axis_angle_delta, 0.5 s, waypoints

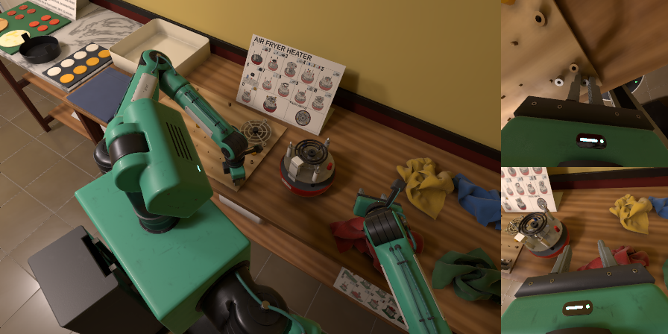R 567 -216 1101, 69 42 -59, 52 -85 0, 52. L 401 200 875, 0 0 -100, -45 -89 0, 15. Base. Camera -10 -323 1887, 40 43 -81, 74 -67 1

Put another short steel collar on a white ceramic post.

right position: 0.0 0.0 0.0
left position: 0.1 -0.1 2.5; rotation: 0.02 0.15 -0.99 0.5; gripper: 0.0
base: 0.0 0.0 0.0
